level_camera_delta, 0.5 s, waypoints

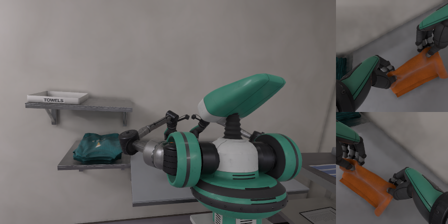R 208 432 1203, -9 95 -29, -44 23 87, 1, tips 18 41 124, 24 58 126, 3 56 125, -12 49 120, -28 53 109. L 83 430 1149, 26 96 -13, 26 -20 -95, 2, tips 17 -42 123, 23 -60 125, 3 -58 125, -12 -53 120, -27 -55 109. Base. Camera 1354, 2 19 98, 100 -9 0

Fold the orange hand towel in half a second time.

R505477482507503503499t501531484i496480491m501490495r500500500l500500500 L504477484507500502498t502473486i498518493m501508496r500500500l500500500 B500500500
